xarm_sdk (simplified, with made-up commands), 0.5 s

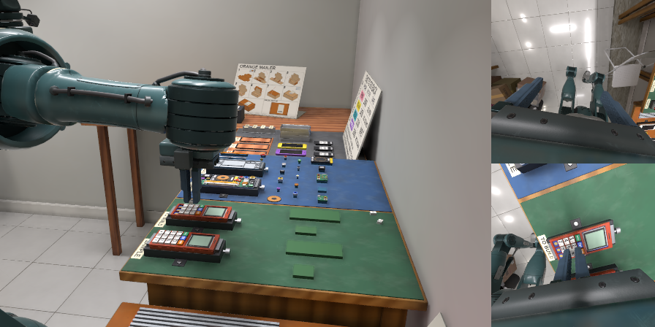R 308 -349 60, 0 0 -100, 26 -96 0, 9. L 313 162 269, 0 0 -100, 0 -100 0, 110. Base. Camera -349 -828 428, 83 44 -34, 47 -88 0
right.set_servo_cartesian([308.4, -348.9, 60.2, 179.8, 0.1, 15.2])
right.set_gripper_position(68)
left.set_servo_cartesian([313.3, 161.9, 269.2, 180.0, 0.0, 0.1])
left.set_gripper_position(850)
base.move(0.0, 0.0, 0.0)

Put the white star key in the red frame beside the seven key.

right.set_servo_cartesian([314.4, -313.6, 53.2, 180.1, -0.2, 19.1])
right.set_gripper_position(64)
